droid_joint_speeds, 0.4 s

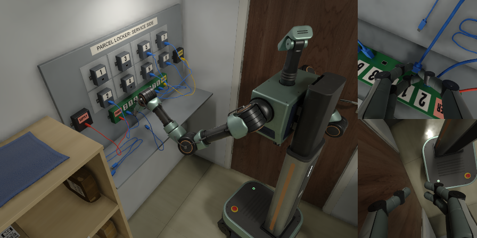R joints -50 5 136 2 -101 -77, 100 -257 664, -25 -4 -97, 14 99 -8, 27, tips 0 -23 145, 12 22 147, -12 21 146. L joints 44 29 85 32 -88 -64, 702 409 988, 66 -5 -75, -33 88 -35, 0, tips 0 10 145, 12 -15 147, -12 0 142. Torso joints 620. Base. Camera -345 1012 1849, 59 -52 -62, -69 -72 -5

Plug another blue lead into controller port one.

[0.00, 0.00, 0.00, 0.00, 0.00, 0.00, 0.79, 0.000, 0.000, 0.000, 0.000, 0.000, 0.000, 0.000, 0.000, 0.000, -0.05, -0.03, 0.00, -0.08, 0.28, 0.04, 1.00, 0.000, 0.000, 0.000, 0.000, 0.000, 0.000, 0.000, 0.000, 0.000, 0.000, 0.000, 0.000, 0.000]
